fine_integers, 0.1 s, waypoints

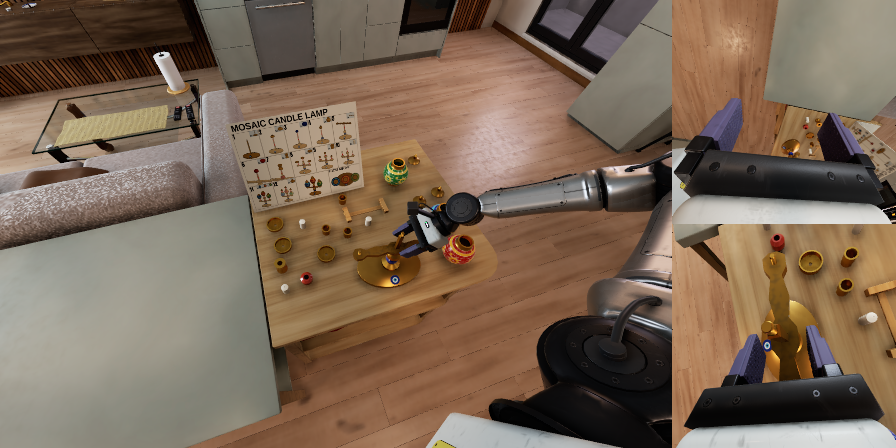R 335 -397 149, 37 60 -71, 86 -52 0, 52. L 420 310 445, 0 0 -100, 93 -36 0, 94. Base. Camera 212 -46 751, 40 -36 -84, -66 -75 0
33532,-39734,14876,-22655,-12758,-9362,5193,42033,31043,44479,25908,17738,11,9400,0,0,0

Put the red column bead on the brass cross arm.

32188,-42097,21205,-22633,-12830,-9329,5193,42056,30993,44451,25936,17662,2,9400,-13,-24,5
